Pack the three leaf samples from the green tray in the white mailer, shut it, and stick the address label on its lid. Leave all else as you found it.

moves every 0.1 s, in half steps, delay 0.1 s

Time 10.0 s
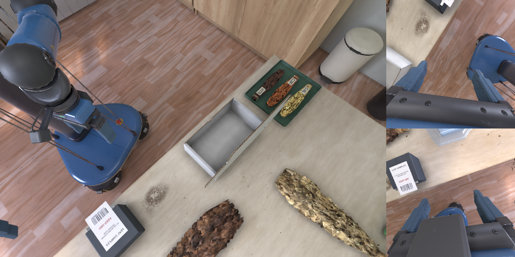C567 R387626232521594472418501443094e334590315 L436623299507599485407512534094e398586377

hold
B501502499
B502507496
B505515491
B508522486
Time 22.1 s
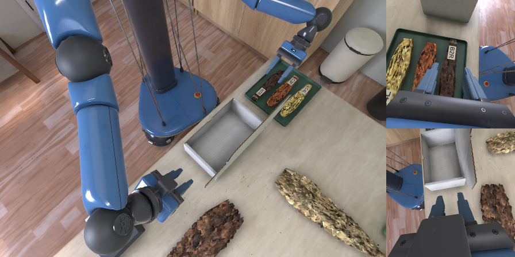C567 R495632271547575545569500428029e448576321 L581666372451574454431500573050e540605436

L494534495
L497526499
L500514500
hold
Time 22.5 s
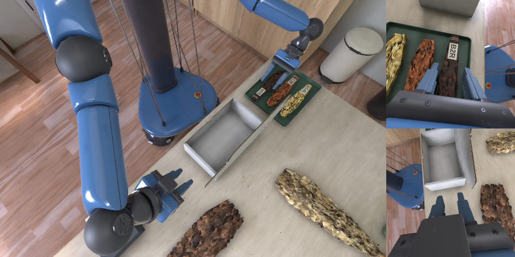C567 R495632271547575545569500428029e448576321 L580673371452574454431500572050e541605435

hold
L500498500500500500488
hold
hold
hold
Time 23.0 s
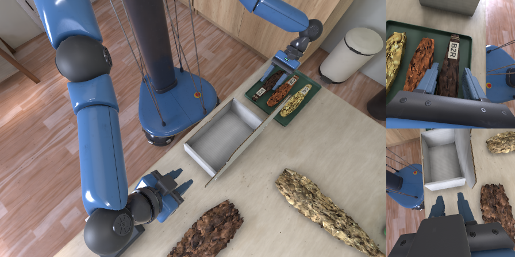C567 R495632271548575545569500428029e448576321 L580673371452574454431500572049e541605435

hold
hold
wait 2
L496472499
L488446495
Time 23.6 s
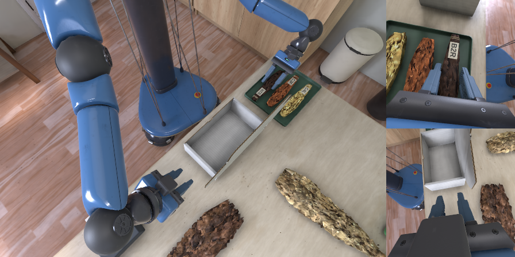C567 R495632271547575545569500428029e448576321 L580673371452574454431500572040e540605435

L465434484
L445430473
L433432467
L429438460
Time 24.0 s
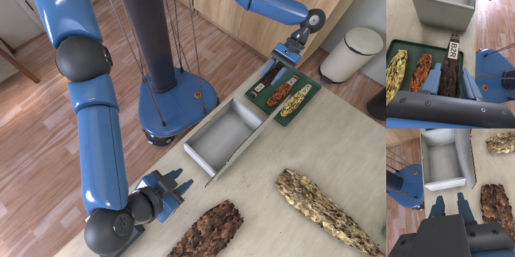C567 R495632271547575545569500428029e448576321 L571658367452575454431500572040e532607439

L430454444
L434468431
L439484421
L445494412
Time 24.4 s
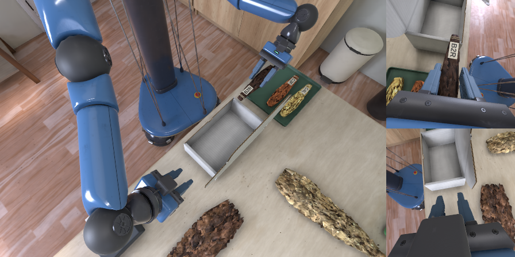C567 R495632271547575545569500428029e448576321 L556649354452575454431500572040e529607438

L446500410
L448500409
L448500409
L448500409
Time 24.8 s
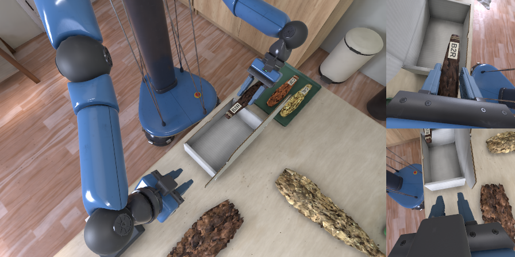C567 R495632271547575545569500428029e448576321 L544649335452574454431500572040e531606429

L446500410
L450500413
L458500427
L470500446
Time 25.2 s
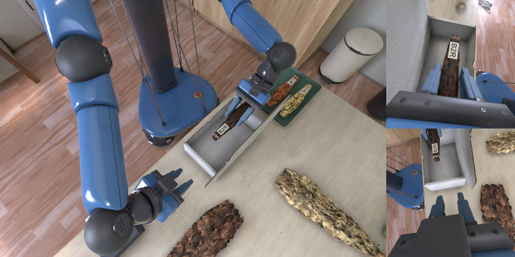C567 R495632271547575545569500428029e448576321 L532649316452574454431500572040e532603417

L485500471
hold
hold
hold
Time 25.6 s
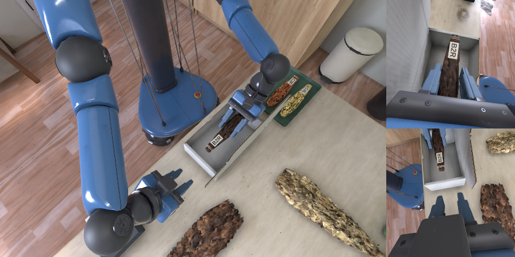C567 R495632271547575545569500428029e448576321 L529649310452574454431500572040e532602414

L500532500
L500566500
L501586502
L503588501
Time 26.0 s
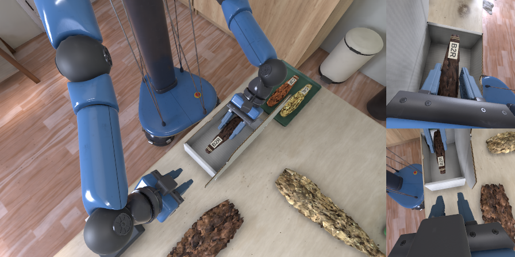C567 R495632271548575545569500428029e448576321 L529658310452574454431500572040e533601412

L501574502
L501552502500500500518
L501528502
hold
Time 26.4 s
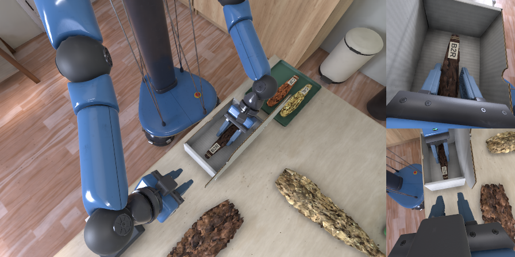C567 R495632271547575545569500428029e448576321 L529673311451574454431500572040e534599408

hold
hold
hold
hold
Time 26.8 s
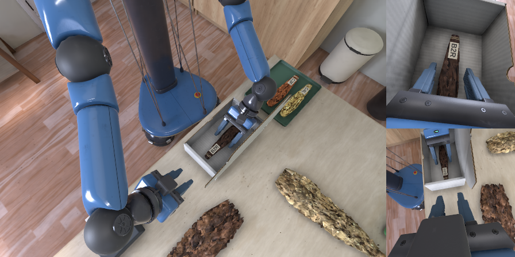C567 R495632271547575545569500428029e448576321 L529673311451574454431500572058e534599408

hold
L509470510
L521438521
L537426537
L551426549
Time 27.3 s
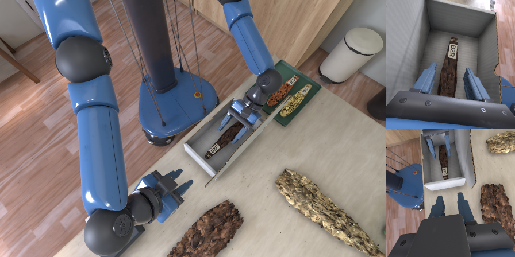C567 R495632271548575545569500428029e448576321 L534663315452574454431500572058e534602415

L563436560
L570450568
L572466576499502503500
L573480578497502503496
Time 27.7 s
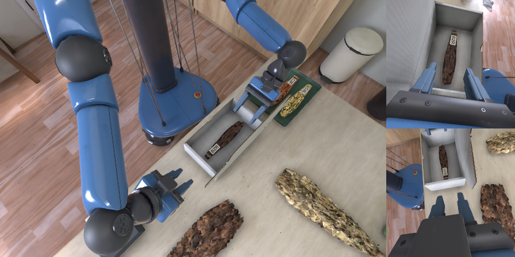C567 R495632271548575545569500428029e448576321 L549651329451574453431500572058e535605425

L577490578497502503500
L581498577499502503500
L585512570
L589528562500502500500
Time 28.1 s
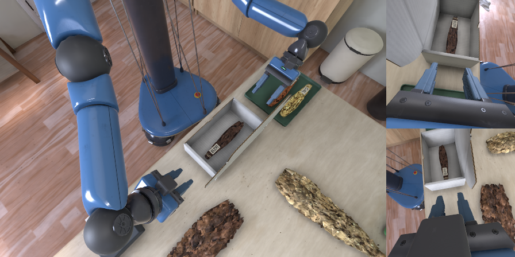C567 R495632271548575545569500428029e448576321 L566651345450572452432500573054e539605429

L589538556
L586540553
L573534544
L555526533
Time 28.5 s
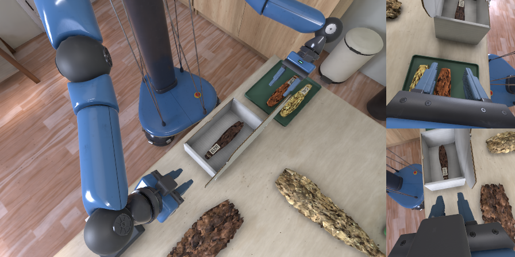C567 R495632271547575545569500428029e448576321 L584659356449572453432500573054e549602428

L529514518
hold
hold
hold
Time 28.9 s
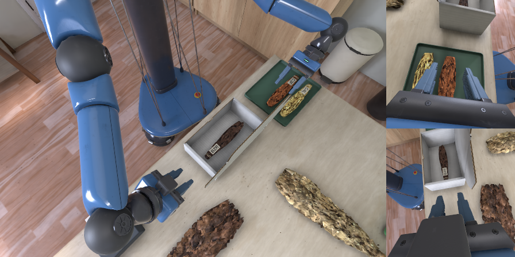C567 R495632271547575545569500428029e448576321 L588661358449572453432500573054e552601427

L500500500
L500504500
L501520502500498500500
L501538502
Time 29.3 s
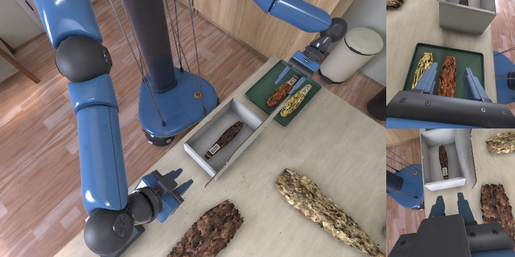C567 R495632271547575545569500428029e448576321 L588663358449572453432500573054e552601427

L500544500500498500500
L500540500
L500532500
L501524502
